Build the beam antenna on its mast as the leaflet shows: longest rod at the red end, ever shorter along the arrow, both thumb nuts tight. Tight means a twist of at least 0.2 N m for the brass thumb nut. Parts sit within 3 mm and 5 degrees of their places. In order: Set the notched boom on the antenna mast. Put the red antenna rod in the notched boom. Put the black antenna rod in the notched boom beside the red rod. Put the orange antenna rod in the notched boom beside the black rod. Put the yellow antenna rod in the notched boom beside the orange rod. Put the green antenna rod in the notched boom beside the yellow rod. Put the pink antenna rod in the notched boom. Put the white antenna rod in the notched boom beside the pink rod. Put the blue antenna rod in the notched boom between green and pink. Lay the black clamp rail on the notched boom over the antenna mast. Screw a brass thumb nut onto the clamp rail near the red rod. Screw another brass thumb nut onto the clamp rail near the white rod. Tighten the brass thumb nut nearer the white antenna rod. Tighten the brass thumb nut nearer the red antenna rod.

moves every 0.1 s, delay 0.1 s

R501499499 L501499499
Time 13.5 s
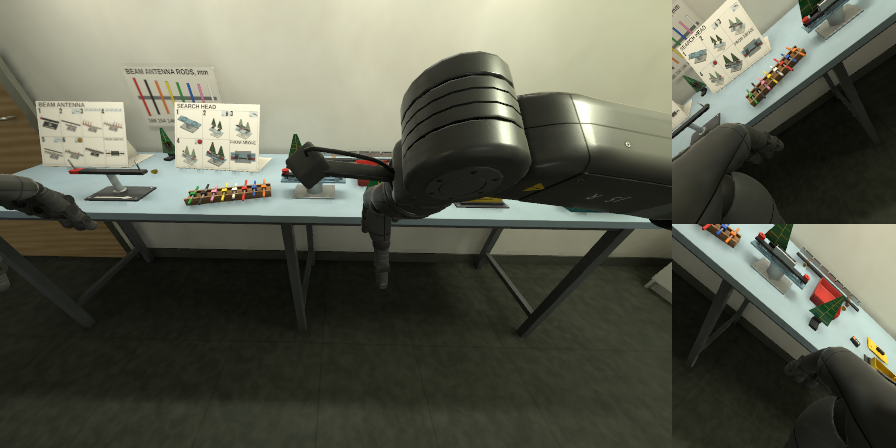C536 R512557314500600500497500600096t515488623i521606624m504606625r487607622l472604602e592522287 L399550307500600500503500400096t515512623i521394624m504394625r487393622l472396602e364529218 E498526

R501496499 L501496498
R501491498e499497500 L501490498e501489496
R501483497501500500500e498492499 L501482497501500500500e503477493
R501476497e498486497 L501475497e504466491
R501471497e498481495 L501471497e505462491
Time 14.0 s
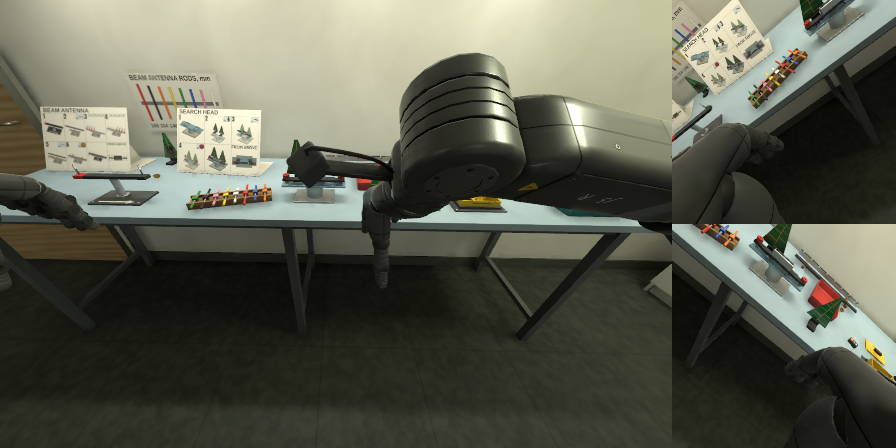C535 R512557316500600500498500600096t515488623i521606624m504606625r487607622l472604602e591525289 L399550308500600500503500400096t515512623i521394624m504394625r487393622l472396602e364529218 E498526

R501470498e498479495 L501469499e505461493
R501472500e499479494 L501472500e504464494
R501475500e499479495 L502475500e503467495
R501477500e500479494 L501476500e503468495
R501476500e500479495 L501476500e503468495
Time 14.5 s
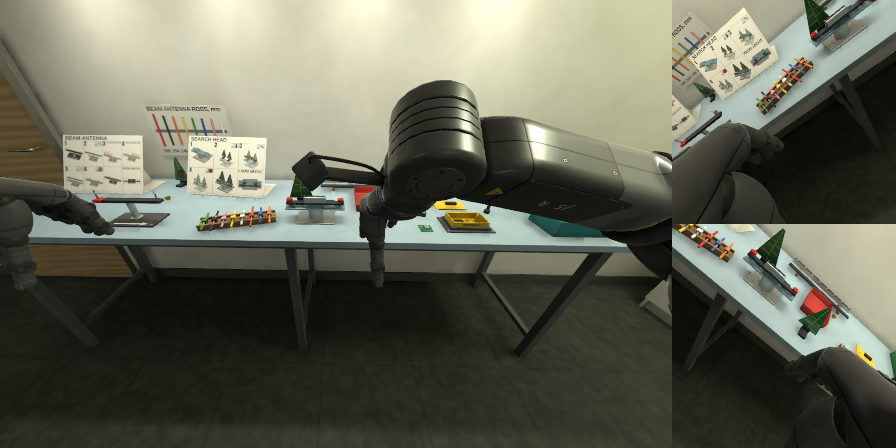C531 R512558323500600500497500600096t515488623i521606624m504606625r487607622l472604602e590529294 L399551316500600501503501400096t515512623i521394624m504394625r487393622l472396602e366525223 E498526

R502476500e500479495 L501475499e503468496
R501476500e500479495 L502476499e502469496
R501476500e500478495 L501475500e502469497
R501476500e499477496 L501475501e503469498
R501477500e500478496 L501476501e502470498
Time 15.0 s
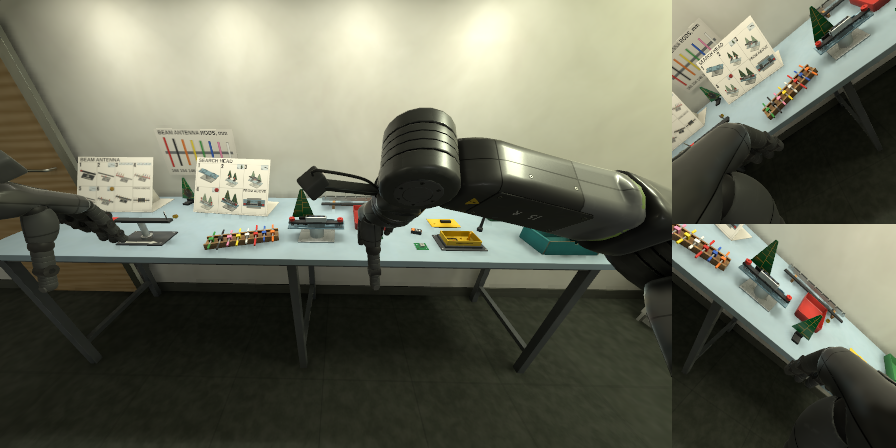C529 R512560329500600501497499600096t515488623i521606624m504606625r487607622l472604602e590532298 L399553322500600501503501400096t515512623i521394624m504394625r487393622l472396602e367523227 E498526

R501476501e499479497 L502476501e502470499
R501477501e499479497 L501477500e501471499
R501481501e500481498 L501481501e500473499
R501489500 L501488500
R501496500 L501496500499500500500
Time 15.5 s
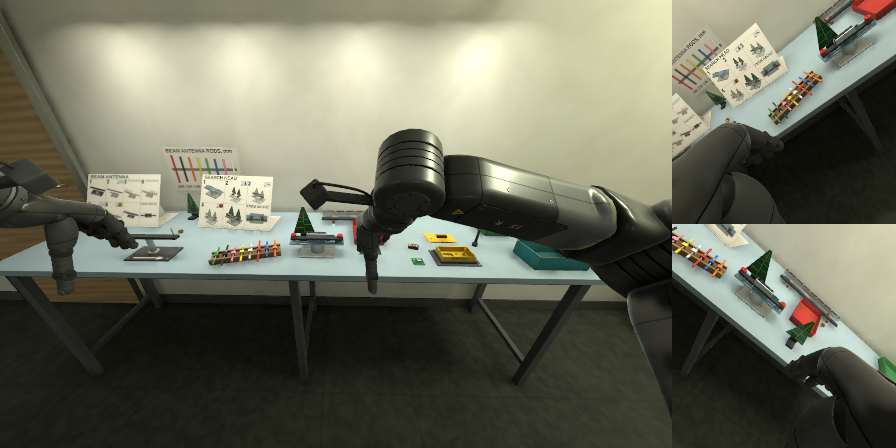C527 R512563334500600501497499600096t515488623i521606624m504606625r487607622l472604602e589535301 L399556327500600501503501400096t515512623i521394624m504394625r487393622l472396602e368522231 E498526

R502500500499500500500
hold
hold
hold
R501498499
hold
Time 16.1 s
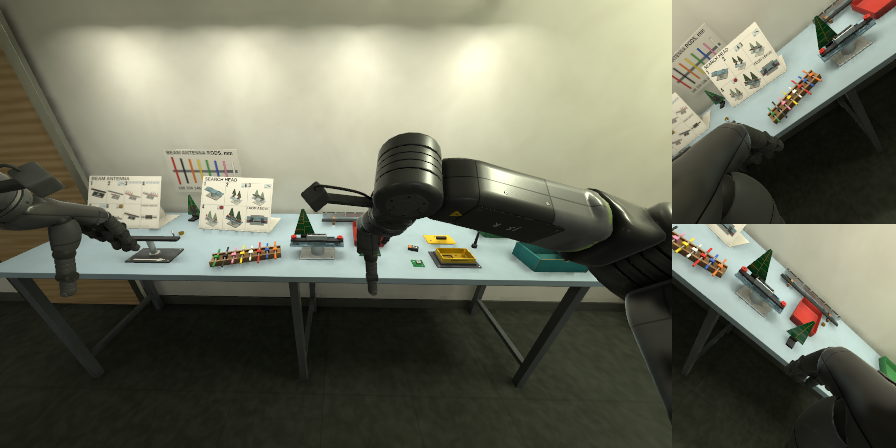C527 R512563334500600500497500600096t515488623i521606624m504606625r487607622l472604602e589535301 L399556327500600500503500400096t515512623i521394624m504394625r487393622l472396602e368521231 E498526

Li501500500r500516501l500505502
Li502500500m501500500r500543492l502529507
Li502500500m502500500r502562465l506557491
Lr503547448l507557463
Ll504531455
Lr501503481l501507468
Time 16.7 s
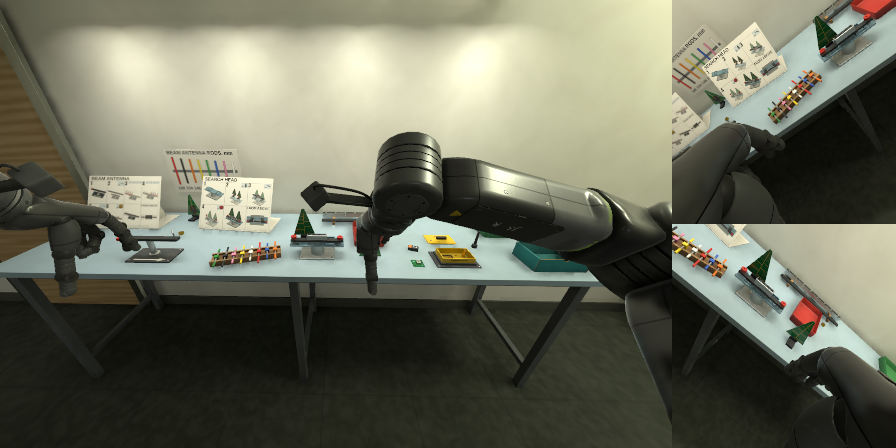C527 R512563334500600500497500600096t515488623i521606624m504606625r487607622l472604602e589535301 L399556327500600500503500400096t515512623i523395624m506394625r489458588l478454592e368521231 E498526

Ll500500490
L501499500t500499500i500505501m500502500r500499496l501500495
R508500497500501500500 L495501502500498500500t500493501i500510501m500507500
R517502495 L486504506500495500500t500489501i501514501m500512500
R528503491500503501500 L475509510500491501500t500485501i501512500m500512500
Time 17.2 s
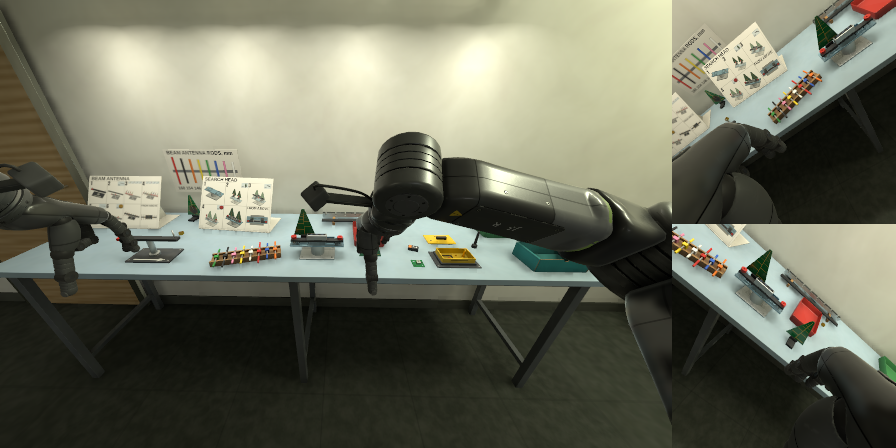C527 R512563334500600500498500600096t515488623i521606624m504606625r487607622l472604602e590535301 L398557327500600500503500400096t515510624i523400625m506397625r490460567l479461560e368521231 E498526

R536504488500504501500 L467512514500488501500t500487500i500511500m500512500
R545505485500505500500 L459516517500485501500t500488500i500511500m500512500
R551507484500505500500 L453518519501483500500t500487500i500512500m500512500
R555508483500505500500 L450520520501483500500t500487500i500511500m500512500
R557508482500506500500 L451519520501483501500t500490500i500505500m500511500
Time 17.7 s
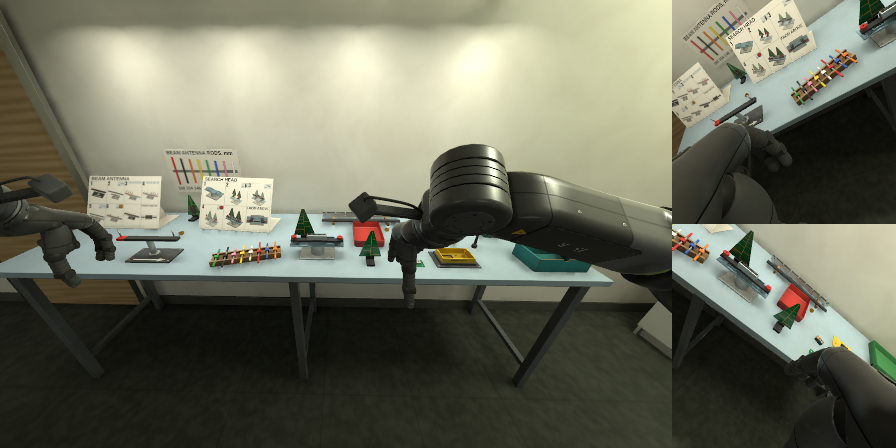C527 R529566329500600500504500600096t515488623i521606624m504606625r487607622l472604602e604539292 L382563334500600500523500403055t515489624i524420626m506417625r490460566l479461559e368522234 E498526

R557508482500506499500 L456516518500485501500t500498500i500504500m500505500
R557507482499506499500 L461514516500486501500t500498500m500503500
R557508482499506500500 L467512513500488501500t500497499i500504499m500502499r500500499
R557508481499506500500 L472511511501490501500t499500500i500501500m500501500
R557508481500506500500 L481511508501493501500t500497500i500502500m500502500
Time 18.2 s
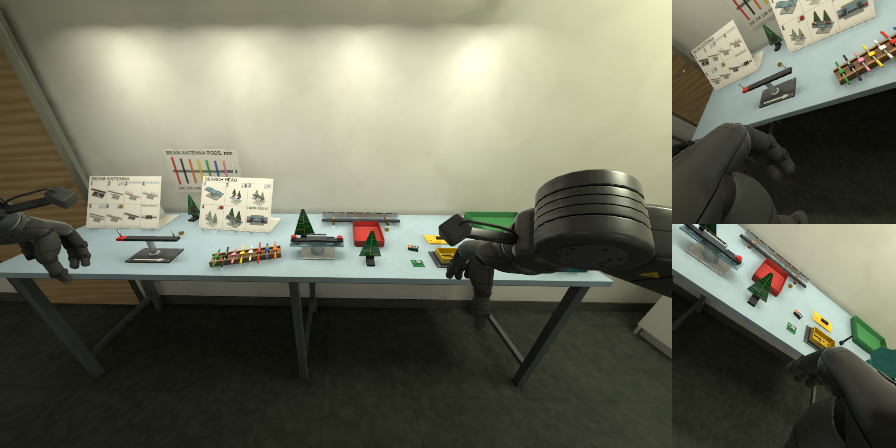C527 R555570320500600500514500599096t515488623i521606624m504606625r487607622l472604602e624547271 L361571342500600500546499411037t515480624i524428625m506427625r490460566l479461559e369522242 E498526

R557507482500506500500 L488512505501495501500t501491498i499504499m500505499r500499498l500499498
R557508482500506500500 L495509502t500499500i500499500m501500500r500500501l500500501
R556507482500505500500 L499504501500499500500r500500501l500500501
R556507482500506500500 Lm500497501
R556508482500506500500
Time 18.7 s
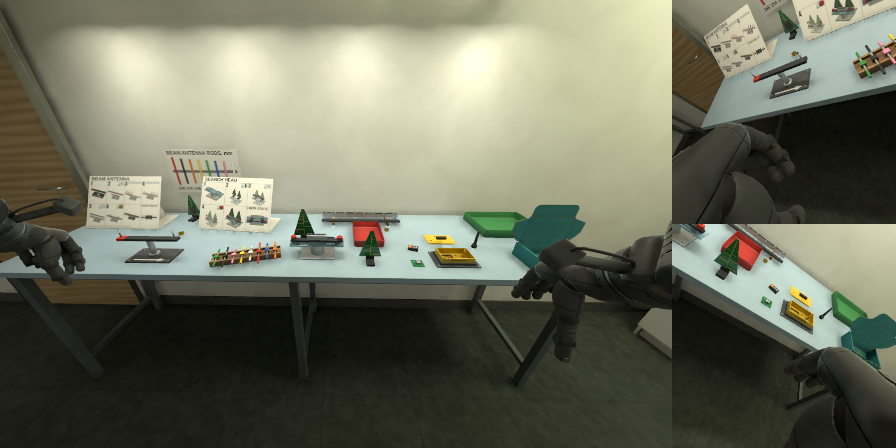C527 R582574312499600500523500597096t515488623i521606624m504606625r487607622l472604602e634555241 L355576345500600500552500415033t515477624i524429625m507429625r490460566l479461559e369523245 E498526

R553508484500506499500
R551507485500505499500e496512453 L500499500
R545506487500505500500e495511463
R541505488500504500500e495510469
R534505490500504500500e494506474
